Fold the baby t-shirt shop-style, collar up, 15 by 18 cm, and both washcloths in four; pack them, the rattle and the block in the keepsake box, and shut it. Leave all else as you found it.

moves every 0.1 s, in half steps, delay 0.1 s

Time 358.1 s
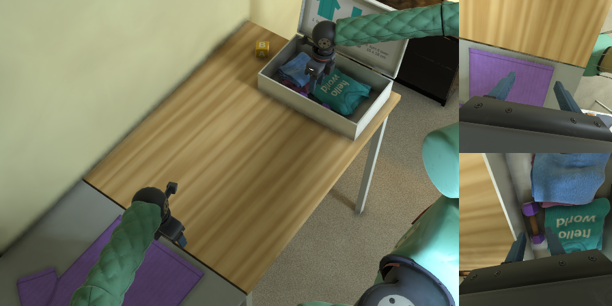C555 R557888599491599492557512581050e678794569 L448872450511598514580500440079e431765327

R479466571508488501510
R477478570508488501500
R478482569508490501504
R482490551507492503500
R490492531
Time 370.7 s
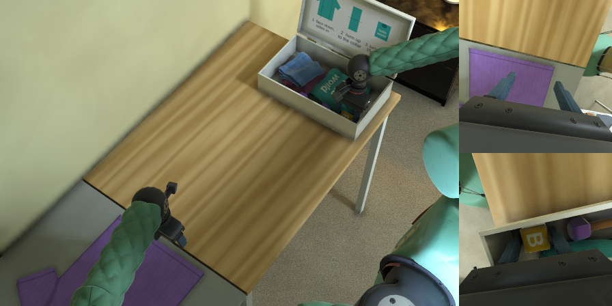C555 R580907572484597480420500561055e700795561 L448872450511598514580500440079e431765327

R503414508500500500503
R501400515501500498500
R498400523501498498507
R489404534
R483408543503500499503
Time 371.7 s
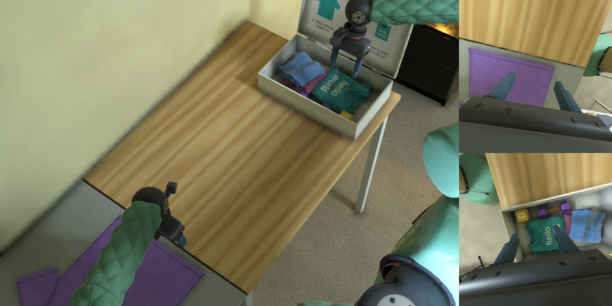C555 R576860592486597482420500560068e703783561 L448872450511598514580500440079e431765327

R500452534503500499500
R500472517
hold
R501496498
hold
R501494498500500500503
R499480504
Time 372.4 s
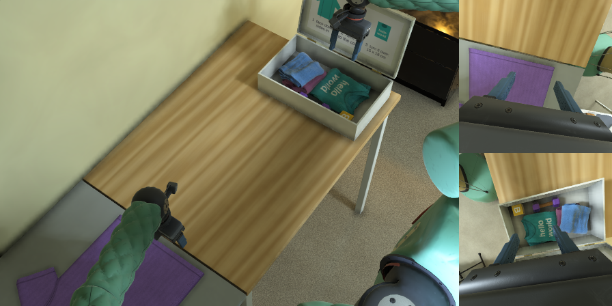C555 R576854597486597482420500560068e702782562 L448872450511598514580500440079e431765327

R498462516
R498442532
R502428544
R506424550498500499500
R511428556497500501500
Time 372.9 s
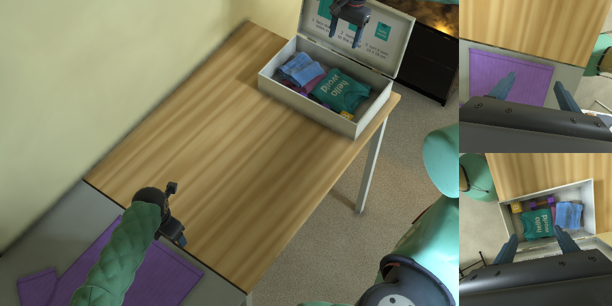C555 R576842605486597482420500560071e700781563 L448872450511598514580500440079e431765327

R514434563499500502503
R520440570499500502500
R524448570497500501500
R527454573497500503500e464492516
R533464575496500505500e464492516
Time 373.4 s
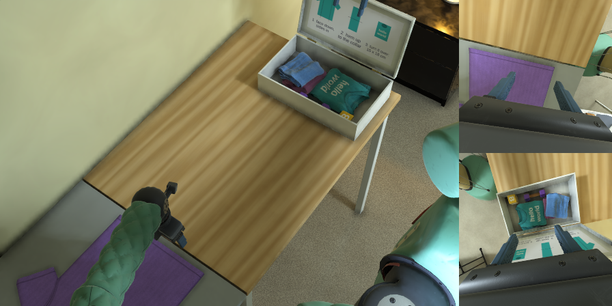C555 R581827623485597479420500560074e696778565 L448872450511598514580500440079e431765327

R539474575496500505500
R545492571494500504500
R543508562494502504500
R532514545496502505500
R521512528497500503500
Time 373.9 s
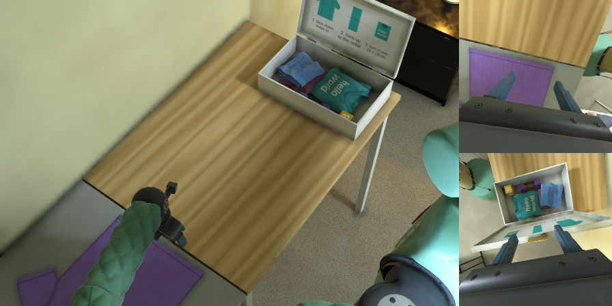C555 R591825642480594474420500561074e692779566 L448872450511598514580500440079e431765327

R509504510
hold
hold
hold
R501496496
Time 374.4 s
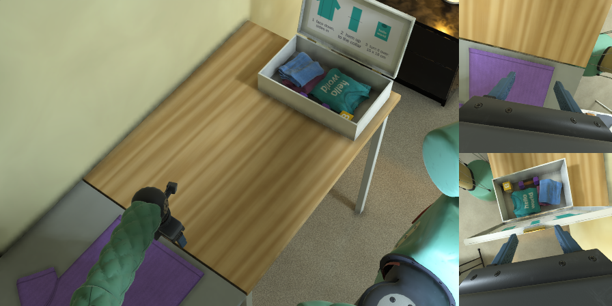C555 R593826645479594473420500560074e691779566 L448872450511598514580500440079e431765326

hold
R502496494
hold
hold
hold
R500500496
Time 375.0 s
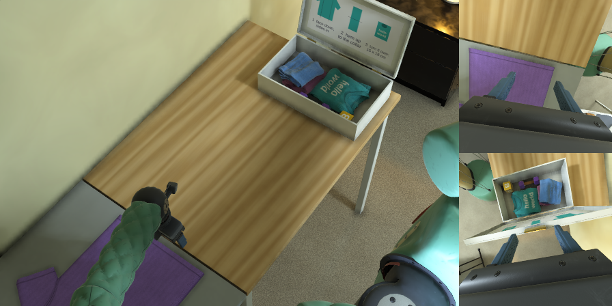C555 R593826645479594473420500560074e692779566 L448872450511598514580500440079e431765326

R500504496500500500496
R498512493
R497518490500500500494
R496522488
R498520489
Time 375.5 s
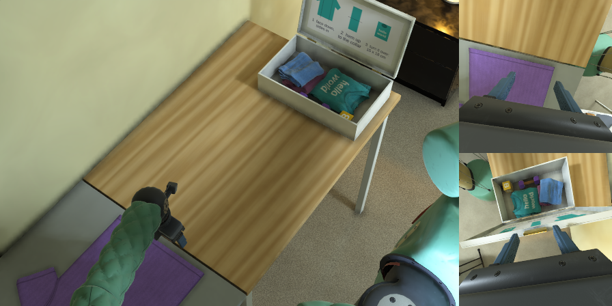C555 R592831644480594473420500560068e692780566 L448872450511598514580500440079e431765327

R499514491
R498508493
hold
hold
hold
R501496496502500501497
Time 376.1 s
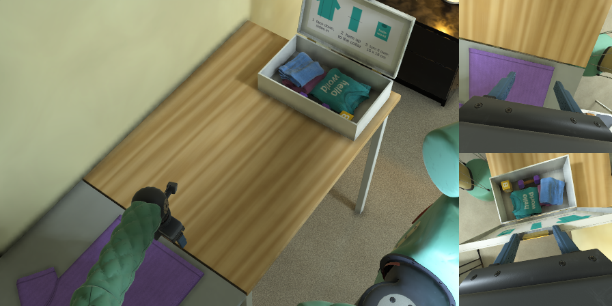C555 R592834643480594473420500560068e693781566 L448872450511598514580500440079e431765326

hold
R501496496500500500497
hold
R499496497500500500497
hold
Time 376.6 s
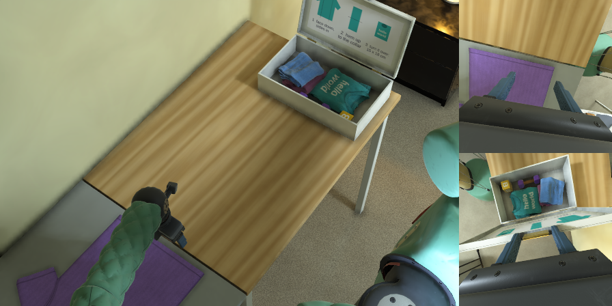C555 R592834643479594473420500560060e693781566 L448872450511598514580500440079e431765327

R500496496500500500497
hold
R501496496500500500497
hold
R501496498500500500497
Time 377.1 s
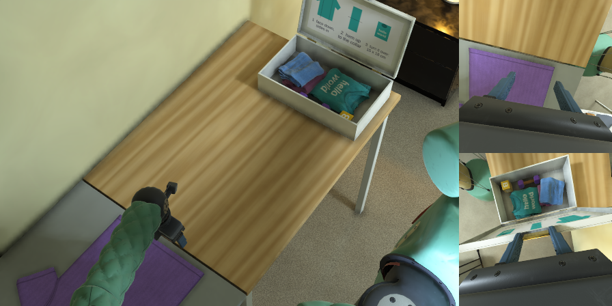C555 R592834643479594473420500560054e693781566 L448872450511598514580500440079e431765327

hold
R500494496502500501497
hold
hold
R501494496500500500500
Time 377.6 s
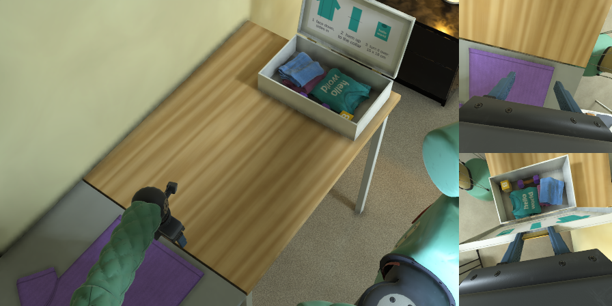C555 R592834643479594473420500560050e693781566 L448872450511598514580500440079e431765326

hold
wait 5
R497492492503500499500
R493490484505500498500
R484488475508500495500e484496507
R477488465512500492500e487490506
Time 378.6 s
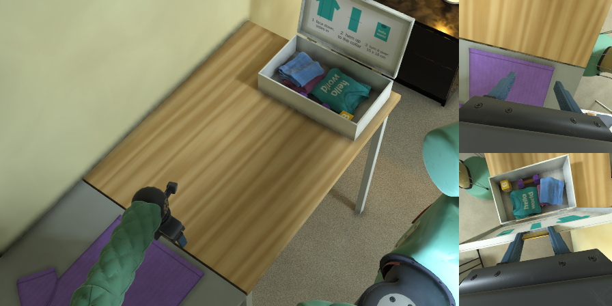C555 R590833640482595476420500561050e694780565 L448872450511598514580500440079e431765326

R468490455515500489500e482496508
R466492450518500488500e482500508
R464494449518500488500
R464498449518500488500
R464500449518498488500
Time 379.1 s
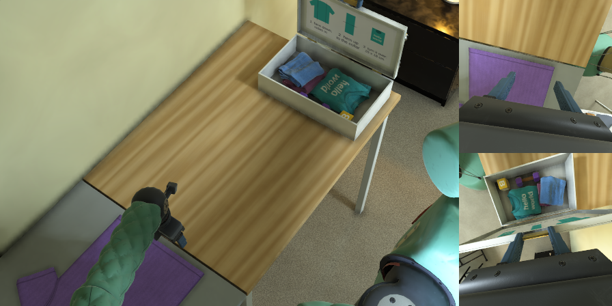C555 R581833628493599491420500561050e694779565 L448872450511598514580500440079e431765327

R464504449516498487500
R465508448518500488500
R465510448518500488500
R466514450518500488500
R466516450518500488500
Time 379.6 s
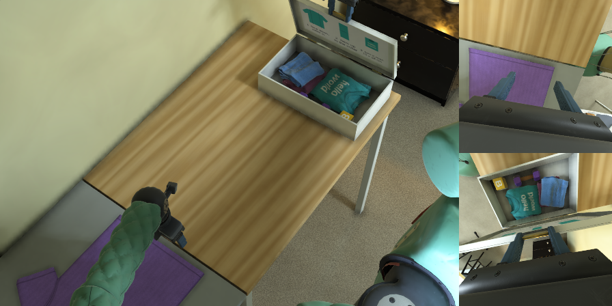C555 R572836616505600507420500560050e689780567 L448872450511598514580500440079e431765327

R468520451518500488500
R468524451518500488500e451508515
R469526453518500488500e447506516
R472526457516500487500
R473528459516498487500
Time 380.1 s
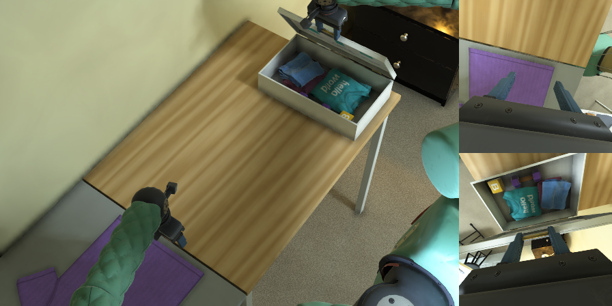C555 R563843605517596522420500561050e680781570 L448872450511598514580500440079e431765327

R474530462516500487500
R482522469512500492500
R488512480508500495500
R497502490
hold
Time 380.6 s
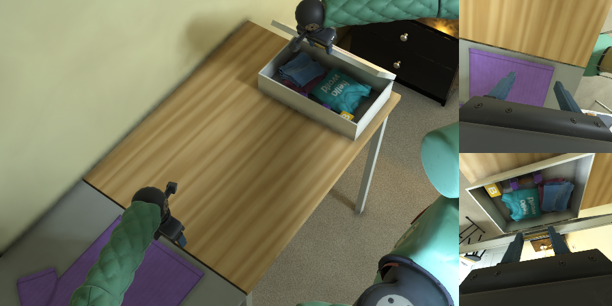C555 R559849599524592532420500560050e673784572 L448872450511598514580500440079e431765327

hold
R497500490503500499500
R492508486506500496500
R485522477509500493500
R481532471513500490500
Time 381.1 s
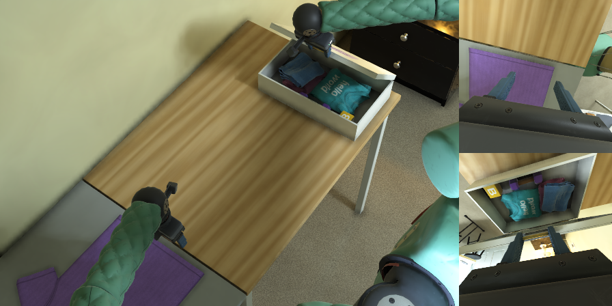C555 R557852597526590535420499561050e669785572 L448872450511598514580500440079e431765326

R478540468516500487500
R478544468518500488500
R480546469518500488500
R483546472518500488500e432524504
R484548475518500488500
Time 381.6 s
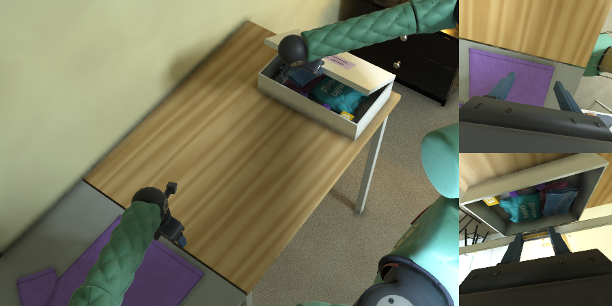C555 R552865590536580548420500560050e656791573 L448872450511598514580500440079e431765327

R485550477518500486500
R486550480516500487500
R488552480516500487500
R491554484518500488500
R492554486518500488500
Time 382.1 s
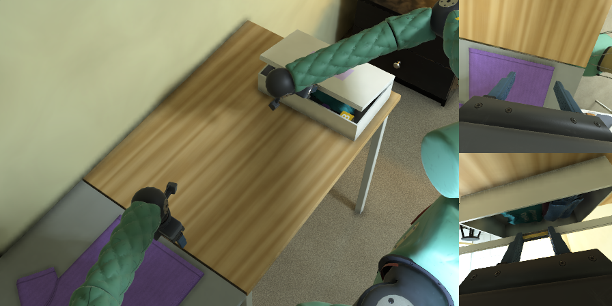C555 R549879585545566560420500560050e642799573 L448872450511598514580500440079e431765327

R495546490515500489500
R497534492510500491500e454522493
R500528496509500493500e460518493
R500524496508500495500e464520493
R501524496507500494500e464518493
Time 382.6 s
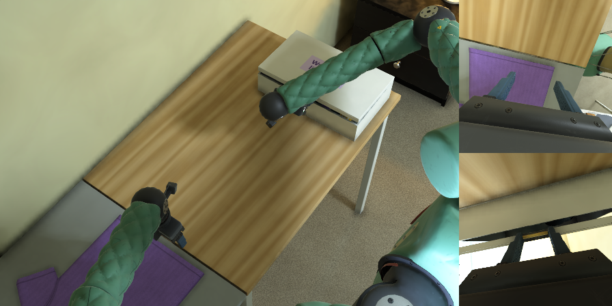C555 R548890584550556566420500560050e633805571 L448872449511598514580500440079e431765327

R501520496506500496500e471518493
R501512498505500498500
R501508498503500499500
R503506499
hold
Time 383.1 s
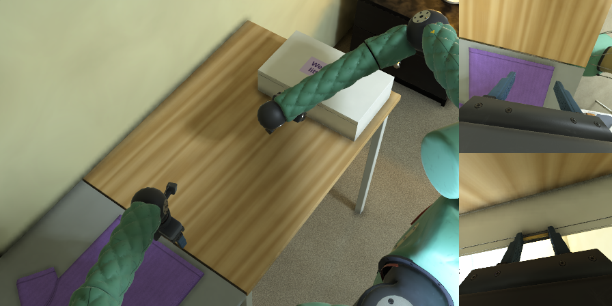C555 R547893583551552568420499560050e630807570 L448872449511598514580500440079e431765327

hold
hold
R502500501500500500520
hold
hold
hold
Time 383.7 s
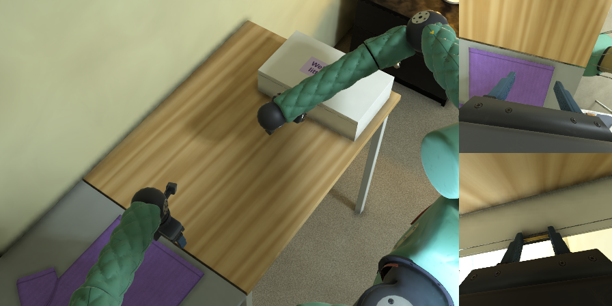C555 R547893583552551569420500560050e630807570 L448872449511598514580500440079e431765327

hold
hold
hold
hold
hold
R503496499
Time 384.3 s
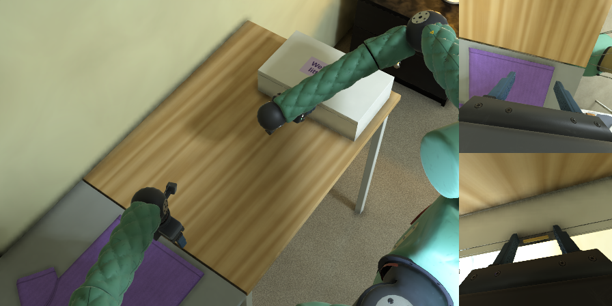C555 R547894583551552568420500560070e630807570 L448872449511598514580500440079e431765327

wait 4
R502498501
R502500501
R502500501
hold
hold
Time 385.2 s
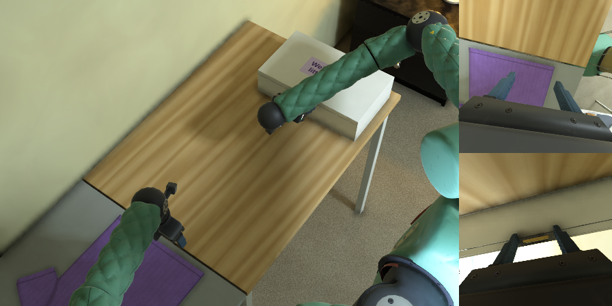C555 R547894584552552568420500560070e630807570 L448872449511598514580500440079e431765327

R495492492500500500503e472488500
R486482480500500500506e461472502
R474468462497500501500e445456502
R467458448494500504500e439444502
R466448439485500511500e447422505
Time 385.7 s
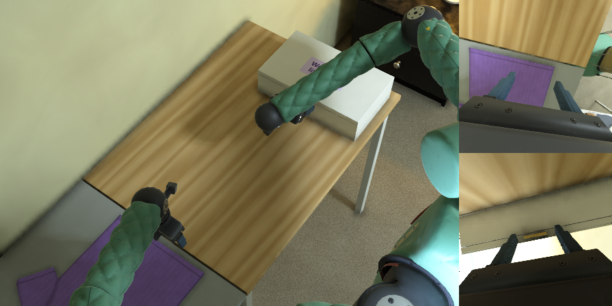C555 R543890578551553568420500560076e621798571 L448872449511598514580500440079e431765327

R474444434478500517503e467414507
R482438431473502520500e495436507
R489442429473502520500e515468506
R492446428472502521500e526486506
R492450428473500520500e524490505
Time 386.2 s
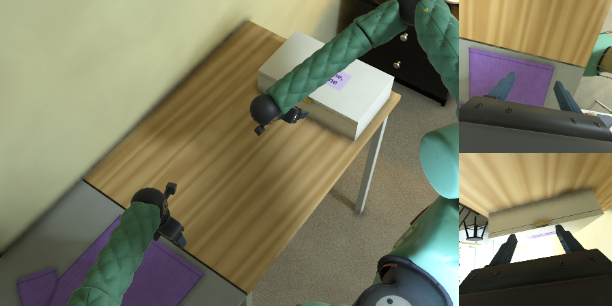C555 R537876561541572556420499560079e623783573 L448872449511598514580500440079e431765326

R491452424470500521500
R490456421470500521500
R491462424473500520500
R492468426476500518500
R497478441480502514500
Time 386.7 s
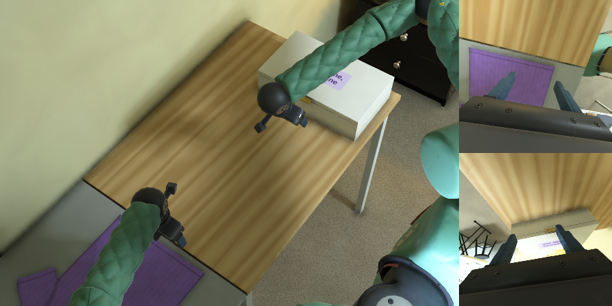C555 R534865541526590535420500560079e630782574 L448872449511598514580500440079e431765326

R499486463486502509500
R500492483
R502496494
hold
hold
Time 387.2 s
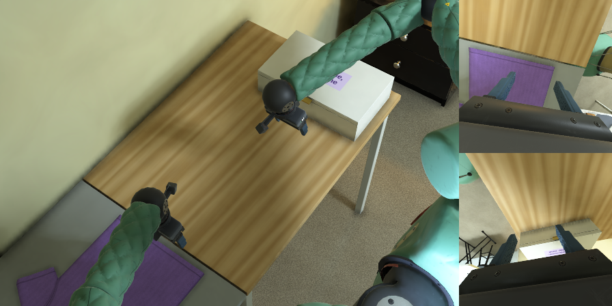C555 R534862534521594528420500561079e632783574 L448872449511598514580500440079e431765327

hold
hold
hold
hold
hold
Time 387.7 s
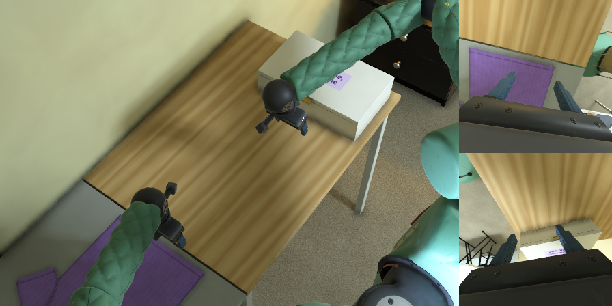C555 R534862534521594528421500561079e632783574 L448872449511598514580500440079e431765327

hold
hold
hold
hold
hold
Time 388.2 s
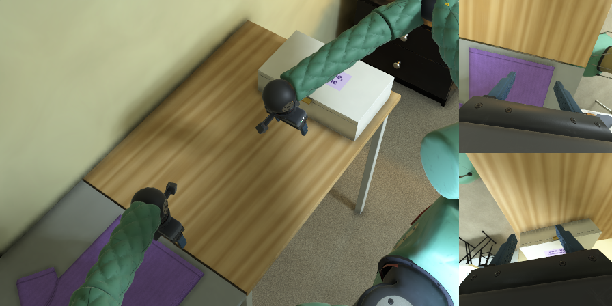C555 R534862534521594528421500561079e632783574 L448872449511598514580500440079e431765327

done
